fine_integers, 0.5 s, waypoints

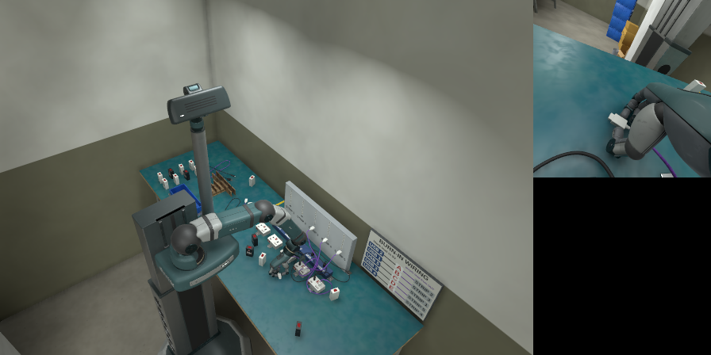R 158 409 -5, 23 -12 -97, -48 -88 0, 10, tips 17 26 106, 18 59 108, 6 44 74. Base. Camera 972 -385 1617, -58 50 -65, 65 76 1
15814,40869,-471,29581,-7595,3908,1050,1748,2603,10564,1849,5937,10751,606,4368,7410,0,0,0

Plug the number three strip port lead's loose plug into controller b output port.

15851,40826,-648,29563,-7592,3893,813,1749,2462,10631,1955,5106,10796,602,4337,7465,9,0,5
